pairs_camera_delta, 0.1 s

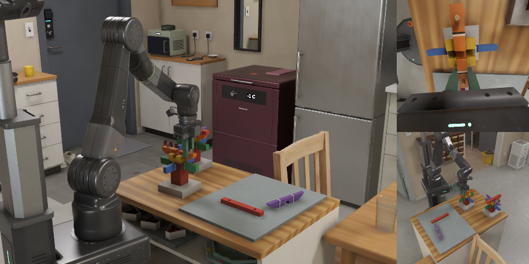R -38 81 1842, 0 96 29, 59 -24 77, 19. Base. Camera 770, -1 -96 -29

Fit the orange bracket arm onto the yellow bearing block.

position x=+0 y=+1 z=+0 rotation rx=-0.1 ry=+0.1 rz=-0.2 grip=+13 | base forward=+0 left=+0 turn_left=+0.0
